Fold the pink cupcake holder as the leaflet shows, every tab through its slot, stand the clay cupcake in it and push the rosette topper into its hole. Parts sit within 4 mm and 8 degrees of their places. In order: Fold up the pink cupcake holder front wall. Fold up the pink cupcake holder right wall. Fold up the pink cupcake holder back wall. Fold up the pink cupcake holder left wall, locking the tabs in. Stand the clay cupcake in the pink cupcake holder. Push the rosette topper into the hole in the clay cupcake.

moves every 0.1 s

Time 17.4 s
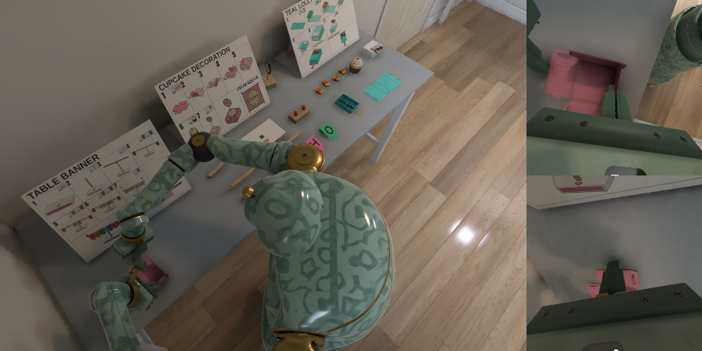C559 R395777334477594474559534573000e455708400 L418774311527591532577500436001e446721236

R505499496
R505497496
R504493496
R505490495
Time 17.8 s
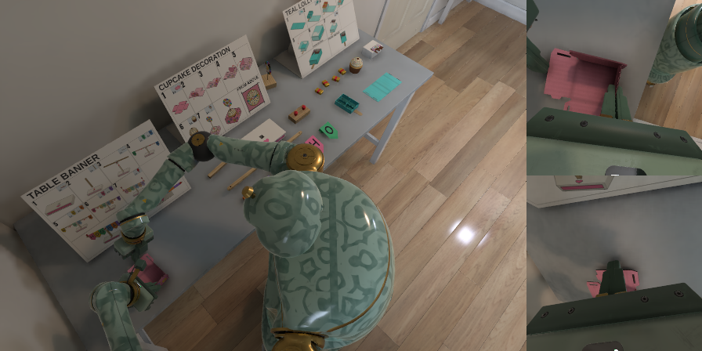C559 R395777334478594474559534573000e455707400 L418774311528591532577499436001e446721236

R506489494
R505488497
R506489496
R506490495
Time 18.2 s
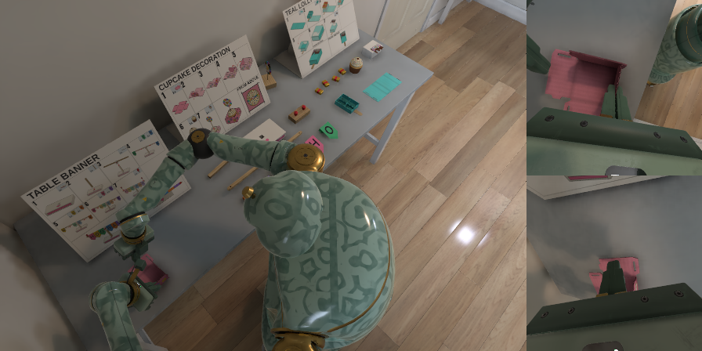C559 R398771332478594474559534573000e455705401 L418774311527591532577499436001e446721236

R508492494
R509493494
R508495494
R508496493
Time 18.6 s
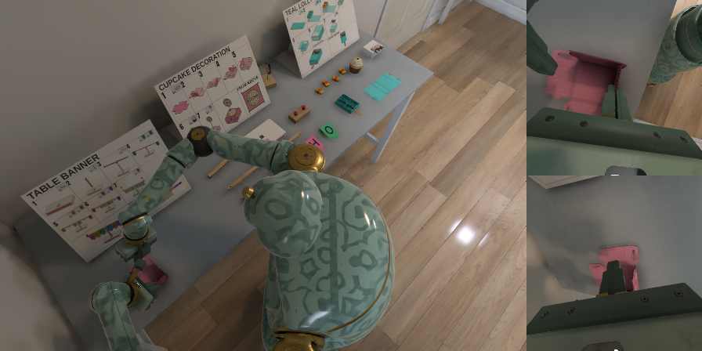C559 R401769329478594474559534573000e455703401 L418774311527591532577500436001e446721236

R509499492
R510501492
R507501495
R502500499
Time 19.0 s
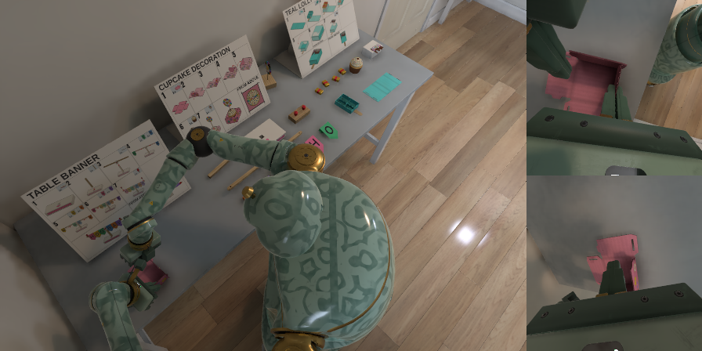C559 R405769326479594473559534573000e455703401 L418774311527591532577500436001e446721236

R496499503
R493497506
R495493504
R499491501
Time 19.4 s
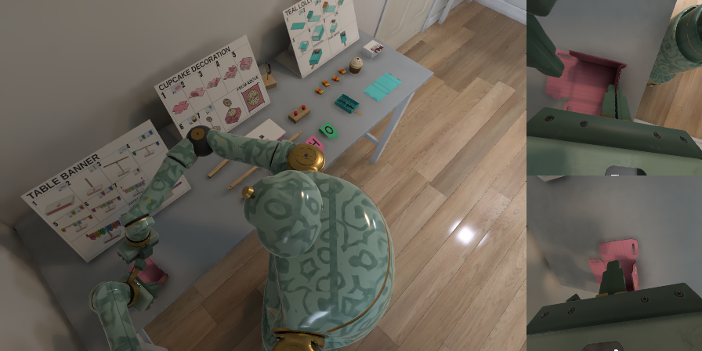C559 R403767328479594473559534573000e455702401 L418774311527591532577500436001e446721236

R504494497
R507498494
R505501495
R502503498
